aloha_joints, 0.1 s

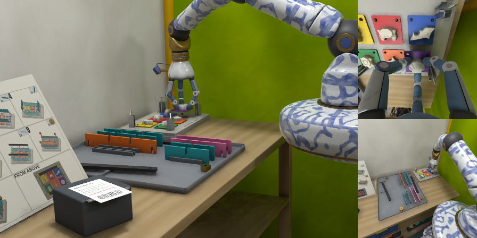R joints -1 59 -28 68 27 61 90, 625 -141 862, -1 1 -100, -48 -88 -1, 29, tips 0 -22 146, 19 11 146, -21 13 146. Torso joints 538. Base. Camera -254 1605 1286, 44 -87 -24, -89 -45 -4
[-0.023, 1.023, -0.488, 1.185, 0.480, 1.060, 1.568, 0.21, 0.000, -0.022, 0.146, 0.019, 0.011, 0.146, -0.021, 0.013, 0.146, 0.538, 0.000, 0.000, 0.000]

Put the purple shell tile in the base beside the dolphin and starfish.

[-0.023, 1.038, -0.480, 1.198, 0.486, 1.029, 1.561, 0.10, 0.000, -0.018, 0.145, 0.014, 0.009, 0.143, -0.015, 0.009, 0.143, 0.538, 0.000, 0.000, 0.000]
